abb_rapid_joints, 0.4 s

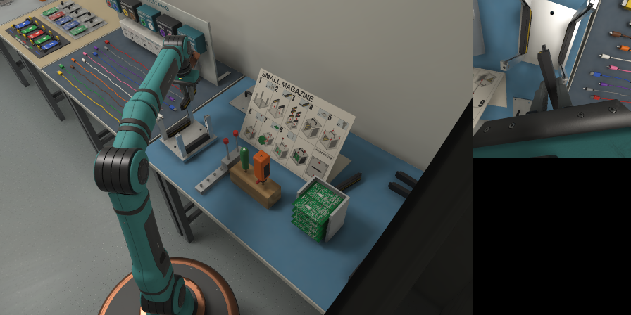R joints -29 6 89 0 85 11, 636 318 183, 1 0 -100, -31 95 -1, 17. Base. Camera -100 -608 1142, 47 45 -76, 62 -78 -8
MoveAbsJ [-29.0,5.6,88.8,-0.4,85.2,10.9], vmax, fine, tool0;
g_MoveTo 17.1;
Set_base [0.0,0.0,0.0];

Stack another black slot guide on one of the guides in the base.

MoveAbsJ [-33.5,2.8,90.8,0.1,86.1,40.4], vmax, fine, tool0;
g_MoveTo 1.2;
Set_base [0.2,0.0,0.0];
